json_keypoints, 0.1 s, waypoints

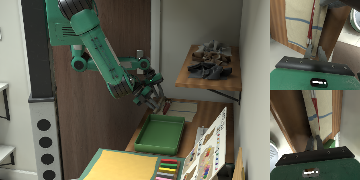R 466 56 833, 69 -28 -67, 62 -24 74, 12. L 512 181 857, 40 -16 -90, -84 32 -43, 24. Base. Camera 113 -1744 1629, 12 93 -35, 99 -13 -1
{"right": {"points": [383.0, 89.0, 912.9, 455.9, 59.7, 820.8, 475.7, 52.0, 844.4]}, "left": {"points": [463.3, 200.3, 964.7, 493.3, 188.0, 847.2, 530.1, 174.0, 866.1]}, "base": [0.0, 0.0, 0.000]}

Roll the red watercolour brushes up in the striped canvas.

{"right": {"points": [383.1, 89.2, 913.0, 457.0, 59.2, 822.2, 474.6, 52.4, 843.3]}, "left": {"points": [435.5, 211.2, 946.6, 489.2, 189.6, 839.3, 521.1, 177.5, 866.6]}, "base": [0.0, -0.3, 0.000]}
